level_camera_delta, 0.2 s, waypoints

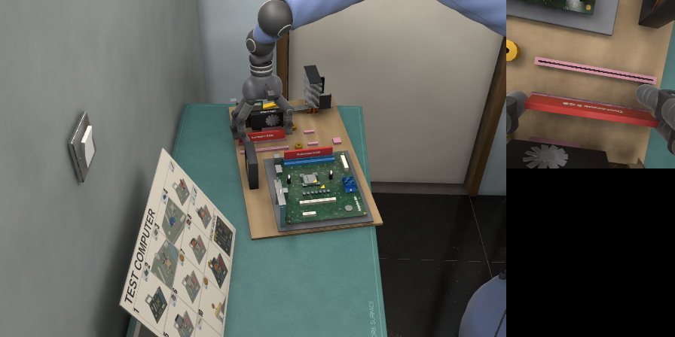R -2 1089 1371, 1 98 -20, -97 -4 -24, 115, tips 0 -73 177, 15 54 181, -15 76 178. Base. Camera 1939, -2 67 74, 100 3 0

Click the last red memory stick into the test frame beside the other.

R499500500500500500490t500506501i500513499m500490501 B500500500
